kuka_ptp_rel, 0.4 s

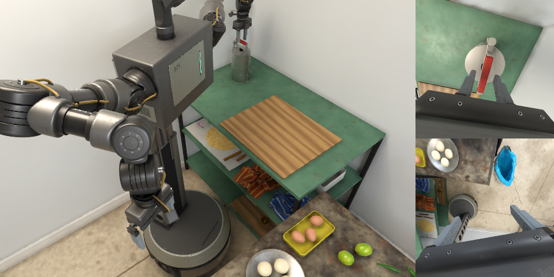R joints -10 124 9 117 -71 28 128, 372 -515 465, 0 0 -100, 0 -100 0, 110. L joints 57 120 -113 67 -46 34 25, -61 826 274, 0 -2 -100, 38 92 -1, 40. Torso joints 924. Base. Camera 721 -780 1163, -40 60 -70, 85 52 -4

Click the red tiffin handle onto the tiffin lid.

R: PTP_REL {A1 -0.10, A2 0.23, A3 0.30, A4 0.29, A5 0.07, A6 0.08, A7 0.48}
L: PTP_REL {A1 -9.97, A2 -4.67, A3 3.81, A4 -14.38, A5 -1.65, A6 13.54, A7 -4.35}
